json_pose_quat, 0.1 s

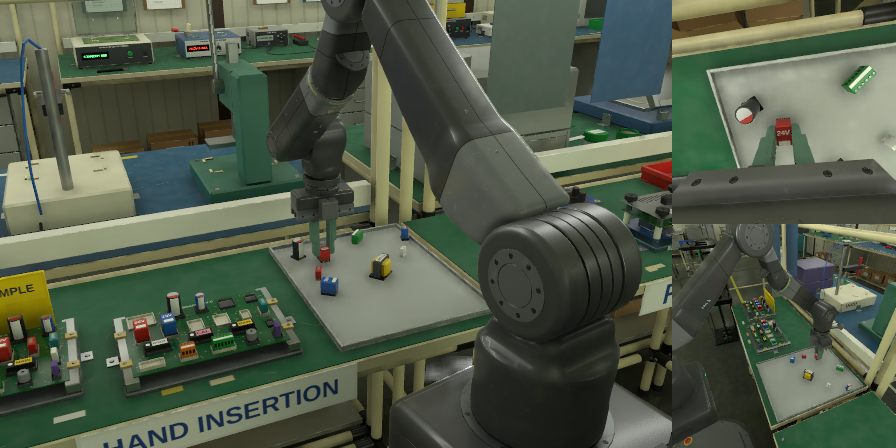R 648 -76 34, 0 0 -100, -21 -98 0, 19. Camera -296 487 588, 77 -48 -42, -53 -85 -1
{"arm": {"position": [0.648, -0.076, 0.034], "rotation": [0.000, -0.994, 0.105, -0.001], "gripper": 0.019}}

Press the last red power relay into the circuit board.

{"arm": {"position": [0.639, -0.057, 0.051], "gripper": 0.000}}
